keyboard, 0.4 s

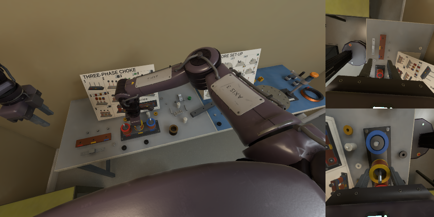R -141 623 324, 0 100 0, 24 0 -97, 53. L -438 398 231, 0 100 0, -22 0 97, 41. Base. Camera 711, 0 82 57, 100 0 0

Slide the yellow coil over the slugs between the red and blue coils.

R> f19 e1 z15
